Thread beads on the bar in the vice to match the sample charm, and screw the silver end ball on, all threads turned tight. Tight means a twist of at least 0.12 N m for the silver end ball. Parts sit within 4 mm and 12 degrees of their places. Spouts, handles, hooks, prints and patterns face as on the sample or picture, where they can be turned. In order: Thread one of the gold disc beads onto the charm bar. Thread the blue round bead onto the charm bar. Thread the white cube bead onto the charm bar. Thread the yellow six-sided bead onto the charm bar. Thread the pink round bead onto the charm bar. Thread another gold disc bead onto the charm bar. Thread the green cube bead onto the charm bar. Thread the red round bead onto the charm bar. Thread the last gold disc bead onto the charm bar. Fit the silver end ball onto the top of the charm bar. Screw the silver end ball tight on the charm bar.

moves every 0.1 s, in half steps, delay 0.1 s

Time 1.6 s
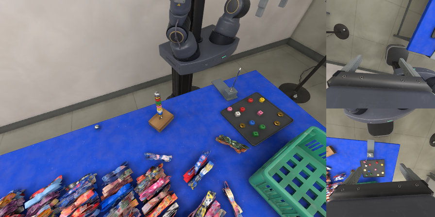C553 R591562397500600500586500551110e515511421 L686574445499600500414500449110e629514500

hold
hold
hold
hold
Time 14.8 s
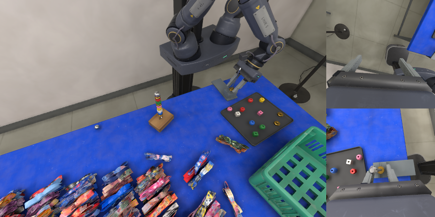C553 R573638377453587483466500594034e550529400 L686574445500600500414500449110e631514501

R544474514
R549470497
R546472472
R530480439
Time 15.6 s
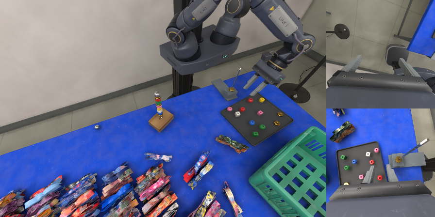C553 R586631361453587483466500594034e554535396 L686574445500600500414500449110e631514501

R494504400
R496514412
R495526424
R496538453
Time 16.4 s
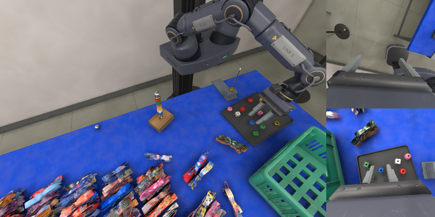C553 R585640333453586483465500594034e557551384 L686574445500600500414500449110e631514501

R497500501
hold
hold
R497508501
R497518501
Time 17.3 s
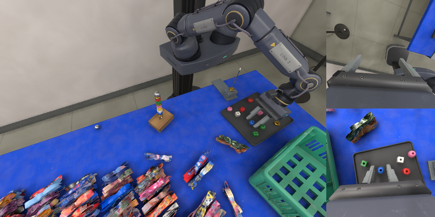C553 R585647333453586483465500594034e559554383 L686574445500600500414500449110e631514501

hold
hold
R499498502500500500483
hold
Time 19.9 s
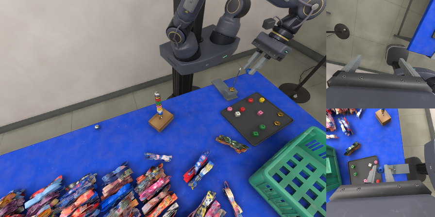C553 R575603368453586482465500594020e536520406 L686574445500600500414500449110e631514501

R488502538
R492502520
hold
R497500503
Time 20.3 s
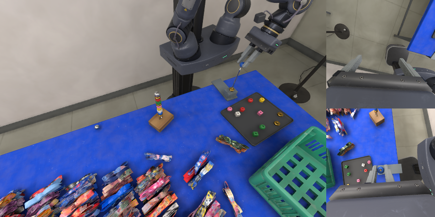C553 R572603377453586483465500594020e533517409 L686574445500600500414500449110e631514501

hold
hold
R497502501
R498508499
R498514499
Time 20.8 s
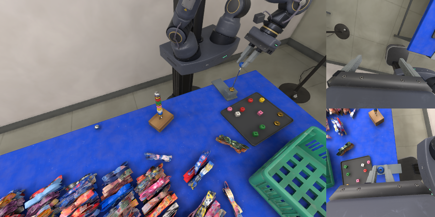C553 R572603377453586483465500594020e533517409 L686574445500600500414500449110e631514501

R497518501
R497532501
R497548501
R497566501
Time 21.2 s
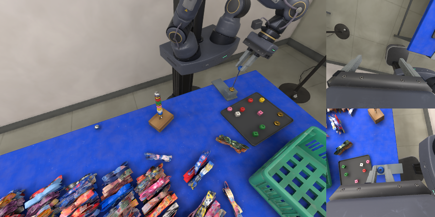C553 R572609377453586483465500594020e535518408 L686574445500600500414500449110e631514501

R497578501
R497582501
R497578501
R497568501
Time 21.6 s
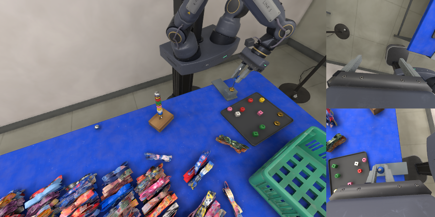C553 R572626377452586483465500594020e542523404 L686574445500600500414500449110e631514501

R497552501
R497530501
R497516501501500498512
hold
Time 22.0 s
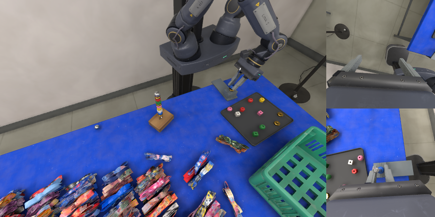C553 R572636377453586483465500594020e548528401 L686574445500600500414500449110e631514501

hold
hold
hold
hold
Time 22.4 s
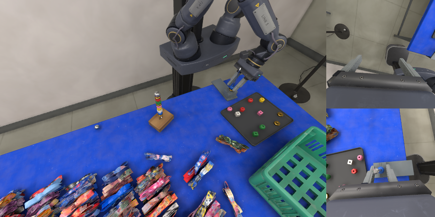C553 R572636377453587483465500594032e548528401 L686574445500600500414500449110e631514501

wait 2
R505496504
R515492506
R531486513500502500500
R544480514500504500497
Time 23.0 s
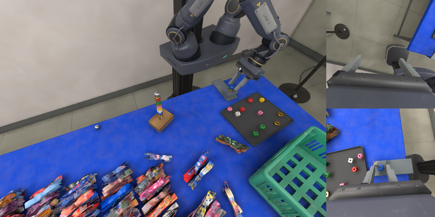C553 R575635378453587483466500594032e549528401 L686574445500600500414500449110e631514501

R544478492498508499500
R531480463498512499500
R504488434500514500500
R479494415500514500500
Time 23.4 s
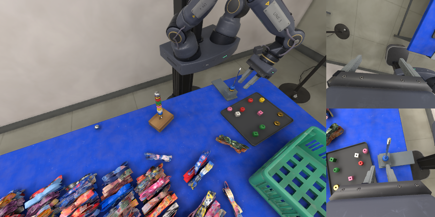C553 R583631374452587486472500596029e553530401 L686574445500600500414500449110e631514501

R467500408500514500500
R466504410500514500500
R471514419500514500500
R476526432498514499500
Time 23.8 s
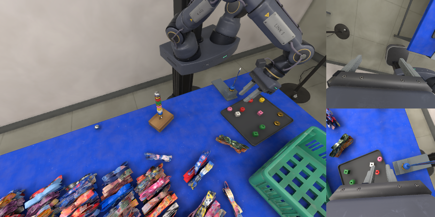C553 R577632354450586492483499599029e551535393 L686574445500600500414500449110e631514501

R484538456498512499500
R491544481498510499500
R495532496
R497516501500502500500
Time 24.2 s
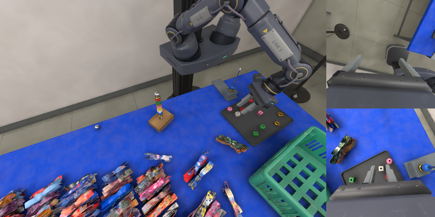C553 R574640346450586496491500600029e552542387 L686574445500600500414500449110e631514501

hold
R499502502
hold
hold
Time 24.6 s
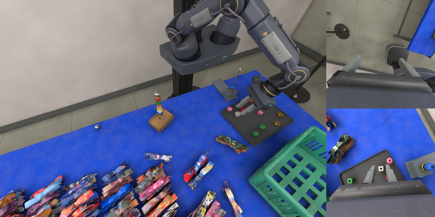C553 R574641346450586496492500600029e553544386 L686574445500600500414500449110e631514501

R497506501
R497516501
R497526501
R497528501
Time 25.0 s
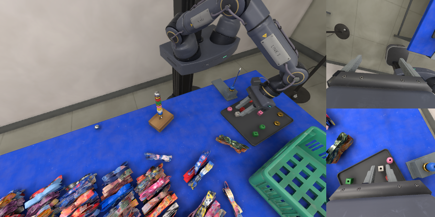C553 R574644346450586496492500600029e553545385 L686574445500600500414500449110e631514501

R497522501
R497512501
R499504502
hold
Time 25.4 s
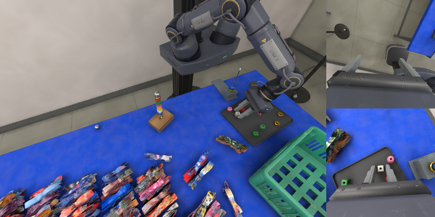C553 R574648346450586496492500600029e555547384 L686574445500600500414500449110e631514501

hold
R497498501500500500482
hold
hold
hold
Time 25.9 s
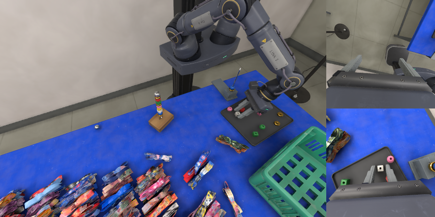C553 R574648346450586496492500600023e555548384 L686574445500600500414500449110e631514501

hold
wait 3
R498490499
R497476501
R499448502501496498500
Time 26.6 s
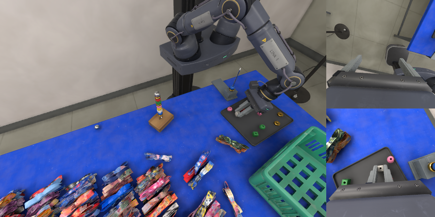C553 R574647346450586496492500600016e555547384 L686574445500600500414500449110e631514501

R498424504501492498500
R498404514500488500500
R496398524499484502500
R497396533500484500500
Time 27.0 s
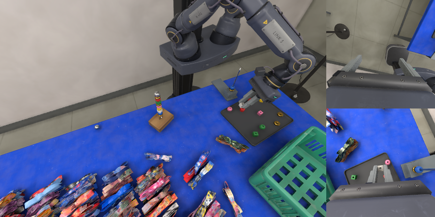C553 R574630348451587493485500599016e550538389 L686574445500600500414500449110e631514501

R496398542500484500500
R496406550500486500500
R497418559499486502500
R497438570501488503500
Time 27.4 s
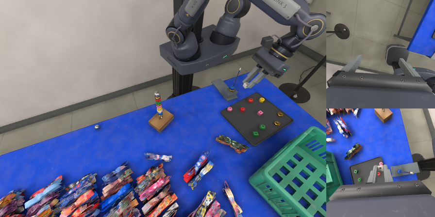C553 R574609358452587486473500596016e541526399 L686574445500600500414500449110e631514501

R496462576502490501500
R495484574500492500500
R495498563500494500500
R496504540
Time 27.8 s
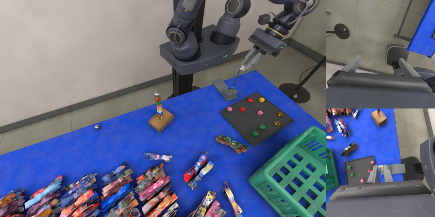C553 R574602373453586482466500594016e535519407 L686574445500600500414500449110e631514501

R497502523
hold
hold
R497500501
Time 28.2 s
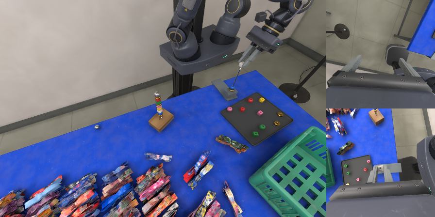C553 R574603377453586483465500594016e534518409 L686574445500600500414500449110e631514501

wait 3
R497502501
R497506501
R496512500
R496516500
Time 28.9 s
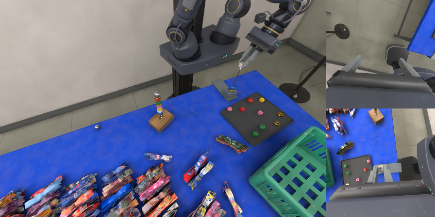C553 R574604377453587483465500594016e534518409 L686574445500600500414500449110e631514501

R497526501
R497538501
R497554501
R497568501
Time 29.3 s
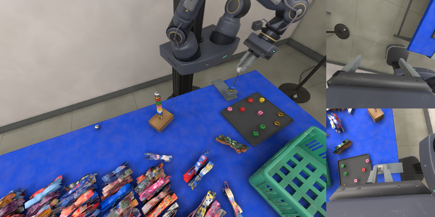C553 R573611377453586483465500594016e536519408 L686574445500600500414500449110e631514501

R497576501
R497572501
R499560502
R499544502
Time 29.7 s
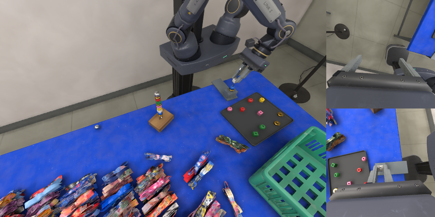C553 R573626377453586483465500594016e543524404 L686574445500600500414500449110e631514501

R497526501
R498512499500500500511
R498504499
hold
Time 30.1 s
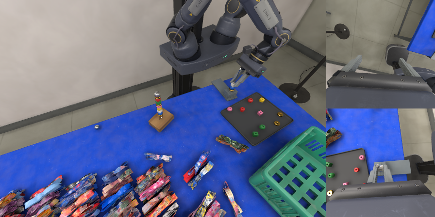C553 R573632377453586483465500594016e547526402 L686574445500600500414500449110e631514501

hold
hold
hold
R505498504
R516498509
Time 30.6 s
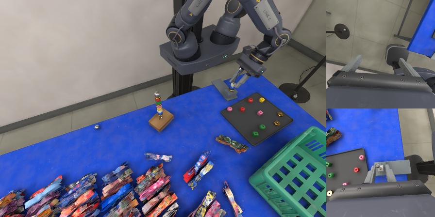C553 R573632377453586483465500594027e547526402 L686574445500600500414500449110e631514501

R537496515501498498500
R554494516501496498504
R569494505500494500500
R577498487498490499500
